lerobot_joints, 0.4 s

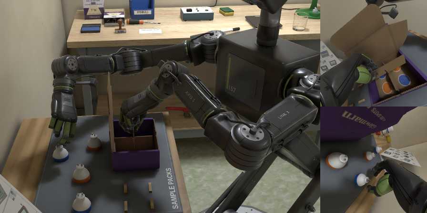R joints 72 37 -52 66 91 -72 -74, 642 -214 87, 42 -3 -91, 6 100 0, 37, tips 15 21 125, 23 72 125, 6 72 125, -10 40 66, -21 40 59. L joints 86 14 -76 107 55 -82 67, 453 -89 126, 1 -11 -99, -90 43 -6, 0, tips 15 -42 124, 24 -54 125, 6 -54 125, -10 -43 56, -22 -42 51. Torso joints 341. Base. Camera 903 769 754, -46 -73 -50, -84 54 0
{"right_j1.pos": 72.4, "right_j2.pos": 36.8, "right_j3.pos": -52.4, "right_j4.pos": 66.5, "right_j5.pos": 90.7, "right_j6.pos": -71.6, "right_j7.pos": -74.2, "right_grip.pos": 38, "right_thumb_x.pos": 15.1, "right_thumb_y.pos": 20.5, "right_thumb_z.pos": 124.5, "right_index_x.pos": 23.4, "right_index_y.pos": 72.3, "right_index_z.pos": 125.5, "right_middle_x.pos": 6.1, "right_middle_y.pos": 72.1, "right_middle_z.pos": 125.4, "right_ring_x.pos": -10.0, "right_ring_y.pos": 40.4, "right_ring_z.pos": 65.8, "right_little_x.pos": -21.1, "right_little_y.pos": 39.5, "right_little_z.pos": 59.0, "left_j1.pos": 86.3, "left_j2.pos": 14.2, "left_j3.pos": -75.8, "left_j4.pos": 107.2, "left_j5.pos": 55.3, "left_j6.pos": -82.2, "left_j7.pos": 66.8, "left_grip.pos": 0, "left_thumb_x.pos": 14.7, "left_thumb_y.pos": -41.5, "left_thumb_z.pos": 124.2, "left_index_x.pos": 24.2, "left_index_y.pos": -54.2, "left_index_z.pos": 125.1, "left_middle_x.pos": 6.0, "left_middle_y.pos": -54.5, "left_middle_z.pos": 125.1, "left_ring_x.pos": -10.0, "left_ring_y.pos": -43.3, "left_ring_z.pos": 55.5, "left_little_x.pos": -21.8, "left_little_y.pos": -41.5, "left_little_z.pos": 50.7, "t1.pos": 340.9, "forward.pos": 0.0, "left.pos": 0.0, "turn_left.pos": 0.0}

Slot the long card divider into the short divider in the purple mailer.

{"right_j1.pos": 72.4, "right_j2.pos": 36.8, "right_j3.pos": -52.4, "right_j4.pos": 66.5, "right_j5.pos": 90.6, "right_j6.pos": -71.6, "right_j7.pos": -74.2, "right_grip.pos": 38, "right_thumb_x.pos": 15.1, "right_thumb_y.pos": 21.2, "right_thumb_z.pos": 124.5, "right_index_x.pos": 23.9, "right_index_y.pos": 72.5, "right_index_z.pos": 125.4, "right_middle_x.pos": 6.6, "right_middle_y.pos": 72.4, "right_middle_z.pos": 125.3, "right_ring_x.pos": -10.0, "right_ring_y.pos": 40.4, "right_ring_z.pos": 66.7, "right_little_x.pos": -21.1, "right_little_y.pos": 39.5, "right_little_z.pos": 60.0, "left_j1.pos": 85.5, "left_j2.pos": 14.3, "left_j3.pos": -76.3, "left_j4.pos": 107.4, "left_j5.pos": 54.3, "left_j6.pos": -81.8, "left_j7.pos": 67.1, "left_grip.pos": 0, "left_thumb_x.pos": 16.8, "left_thumb_y.pos": -59.1, "left_thumb_z.pos": 117.2, "left_index_x.pos": 21.7, "left_index_y.pos": -45.7, "left_index_z.pos": 122.0, "left_middle_x.pos": 5.5, "left_middle_y.pos": -46.5, "left_middle_z.pos": 121.2, "left_ring_x.pos": -10.2, "left_ring_y.pos": -43.6, "left_ring_z.pos": 55.3, "left_little_x.pos": -21.4, "left_little_y.pos": -41.5, "left_little_z.pos": 50.7, "t1.pos": 340.9, "forward.pos": 0.0, "left.pos": -0.1, "turn_left.pos": 0.0}
